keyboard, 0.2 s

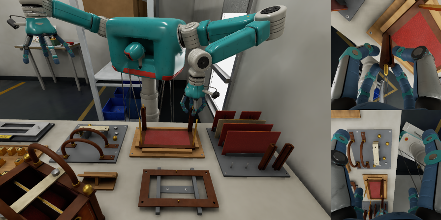R -420 145 586, 0 100 -1, 71 0 71, 126, tips 0 -73 123, 72 0 123, 0 72 123, -72 0 123. L 125 346 559, 1 100 1, 2 1 -100, 31, tips 0 22 123, 22 0 123, 0 -22 124, -23 0 123. Base. Camera 1306, 1 53 85, 100 -3 0

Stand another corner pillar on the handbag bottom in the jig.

L> r7
